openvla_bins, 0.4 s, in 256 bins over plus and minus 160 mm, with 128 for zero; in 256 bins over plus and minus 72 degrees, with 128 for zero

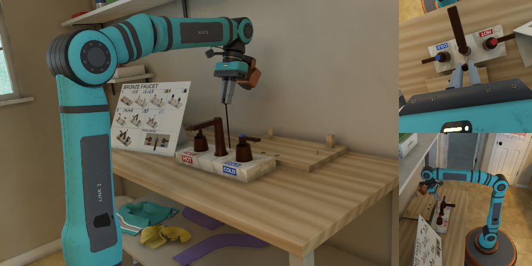R 86 -107 1125, -16 99 3, -60 -12 79, 14. Base. Camera 382, -11 -97 -23

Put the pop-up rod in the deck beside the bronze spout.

128 133 129 129 129 128 16 128 128 128
